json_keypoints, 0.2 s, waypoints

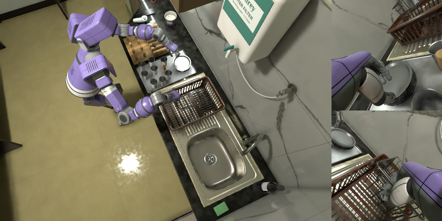R 443 -491 1063, 13 -8 -99, 97 23 10, 0, tips 19 48 122, 24 54 127, 5 40 120, -10 44 55. L 621 -85 941, 15 -17 -97, -63 74 -23, 27, tips 15 -26 125, 24 -68 126, 6 -68 125, -10 -40 66. Base. Camera 203 -968 2293, 12 33 -94, 92 -39 -2
{"right": {"points": [427.9, -480.6, 1181.8, 433.4, -493.1, 1062.2, 452.7, -488.4, 1064.3], "thumb": [19.4, 47.8, 122.2], "index": [24.3, 53.7, 126.6], "middle": [5.0, 40.2, 120.2], "ring": [-10.2, 43.8, 55.3]}, "left": {"points": [603.6, -64.6, 1058.1, 606.5, -67.4, 935.9, 636.4, -102.6, 946.5], "thumb": [14.8, -25.7, 124.5], "index": [24.0, -68.1, 125.5], "middle": [6.1, -68.0, 125.4], "ring": [-10.3, -40.4, 66.1]}, "base": [0.0, 0.0, 0.000]}

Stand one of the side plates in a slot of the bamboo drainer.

{"right": {"points": [429.2, -486.3, 1149.8, 434.9, -498.7, 1030.2, 454.2, -493.7, 1032.2], "thumb": [19.1, 73.7, 107.7], "index": [17.3, 27.7, 113.6], "middle": [5.0, 38.2, 118.2], "ring": [-10.0, 42.6, 55.8]}, "left": {"points": [603.6, -64.6, 1058.2, 606.5, -67.4, 935.9, 636.3, -102.5, 946.6], "thumb": [14.7, -25.8, 124.5], "index": [24.0, -68.0, 125.6], "middle": [6.1, -67.9, 125.5], "ring": [-10.5, -40.5, 65.7]}}
